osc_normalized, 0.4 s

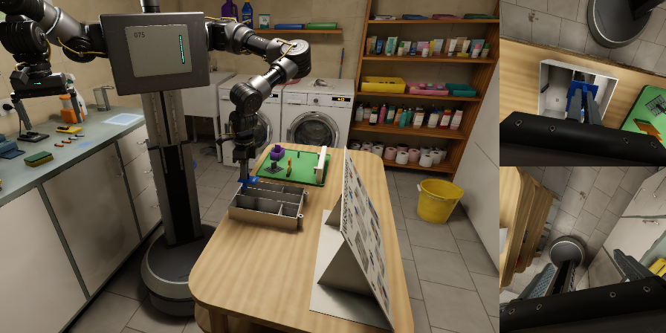R 402 -342 1226, 0 0 -100, 0 -100 0, 110. L 457 187 956, 0 0 -100, -76 65 0, 7. Base. Camera 1299 -148 1488, -81 34 -48, 40 92 -2

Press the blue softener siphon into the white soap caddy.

[0.000, 0.000, 0.000, 0.000, 0.000, 0.000, -1.00, -0.002, 0.006, -0.147, 0.000, 0.000, 0.000, 1.00, 0.000, 0.000, 0.000]
